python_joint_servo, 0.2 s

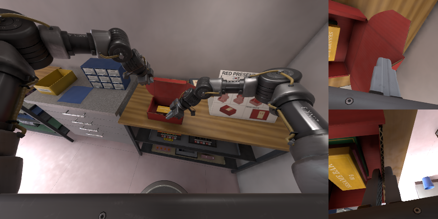R joints 87 23 -109 94 -37 5 73, 537 -25 67, 3 56 -83, -100 3 -1, 7. L joints 109 18 -111 92 -50 -9 70, 673 76 238, 52 -26 -82, 85 1 53, 0. Torso joints 732. Base. Head 0 50. Camera 127 0 623, 64 0 -77, 0 -100 0
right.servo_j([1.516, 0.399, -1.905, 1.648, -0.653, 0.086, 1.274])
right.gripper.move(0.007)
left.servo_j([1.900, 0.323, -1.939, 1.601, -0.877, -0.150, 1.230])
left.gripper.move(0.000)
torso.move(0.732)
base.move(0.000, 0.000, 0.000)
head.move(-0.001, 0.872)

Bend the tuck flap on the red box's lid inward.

right.servo_j([1.513, 0.388, -1.909, 1.628, -0.652, 0.121, 1.249])
right.gripper.move(0.005)
left.servo_j([1.895, 0.345, -1.972, 1.736, -0.810, -0.372, 1.247])
left.gripper.move(0.003)
